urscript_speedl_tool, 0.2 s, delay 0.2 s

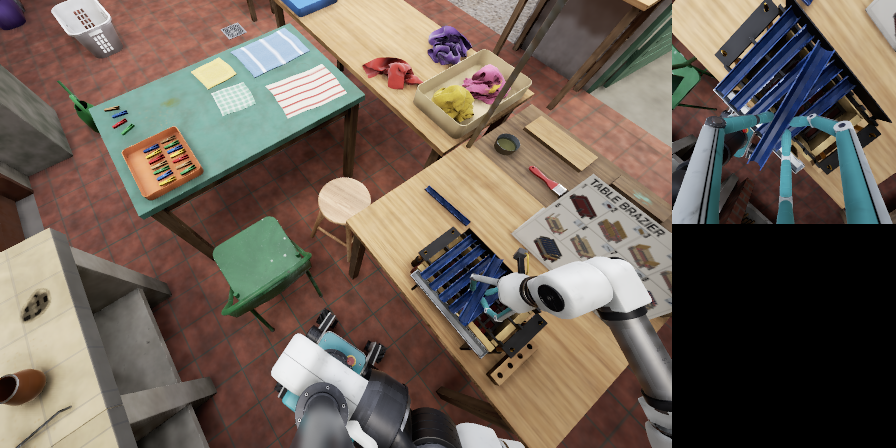R 387 762 135, -1 99 16, 80 10 -59, 22, tips 0 -23 199, 10 10 198, -11 10 197. Base. Camera 973, -1 91 41, 100 1 0

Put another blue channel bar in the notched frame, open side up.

speedl(in_tool([-0.002, 0.091, 0.077, -0.04, 0.04, 0.32]), a=5)
rq_move(245)
set_thumb([0.000, 0.000, 0.000])
set_index([0.000, 0.000, 0.000])
set_middle([0.000, 0.000, 0.000])
set_base([0.000, 0.000, 0.00])
